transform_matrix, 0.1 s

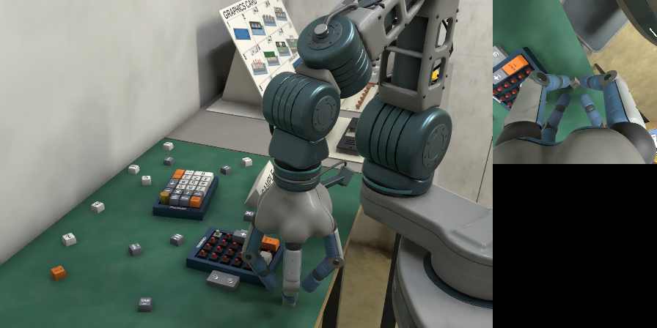R 343 43 40, 0 0 -100, 8 100 0, 32, tips 0 -25 157, 25 0 157, 0 25 157, -25 0 157. Base. Camera 405 638 530, 0 -89 -46, -100 -1 1
matrix: -0.997 0.081 -0.003 0.343 0.081 0.997 0.001 0.043 0.003 0.001 -1.000 0.040; gripper: 0.032; thumb: 0.000 -0.025 0.157; index: 0.025 0.000 0.157; middle: 0.000 0.025 0.157; ring: -0.025 0.000 0.157
base: 0.000 0.000 0.000

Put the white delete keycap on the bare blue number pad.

matrix: -0.995 0.097 -0.003 0.343 0.097 0.995 0.001 0.043 0.003 0.000 -1.000 0.022; gripper: 0.023; thumb: 0.000 -0.019 0.157; index: 0.018 0.000 0.157; middle: 0.000 0.021 0.157; ring: -0.020 0.000 0.158
